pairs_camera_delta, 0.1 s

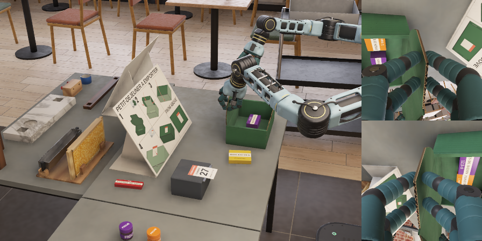R 275 -212 2042, -40 90 18, 85 43 -30, 2, tips 19 -10 131, 19 8 131, -19 8 131, -19 -10 131. L 179 -64 1780, -16 53 83, -97 -25 -3, 1, tips 19 9 132, 19 -8 132, -19 -9 131, -19 10 131. Base. Camera 1018, -2 -87 -49

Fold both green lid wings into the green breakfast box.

R: position x=+12 y=+3 z=-5 rotation rx=-3.6 ry=+11.6 rz=+1.7 grip=-1 thumb thumb_x=+0 thumb_y=-1 thumb_z=+0 index index_x=+0 index_y=-2 index_z=+0 middle middle_x=+0 middle_y=-1 middle_z=+0 ring ring_x=+0 ring_y=+3 ring_z=+0 | L: position x=+13 y=+2 z=-1 rotation rx=+0.4 ry=-6.7 rz=-10.4 grip=-1 thumb thumb_x=+0 thumb_y=-1 thumb_z=-1 index index_x=+0 index_y=+1 index_z=-1 middle middle_x=+0 middle_y=+2 middle_z=-1 ring ring_x=+0 ring_y=-4 ring_z=+0 | base forward=+0 left=+0 turn_left=+0.0
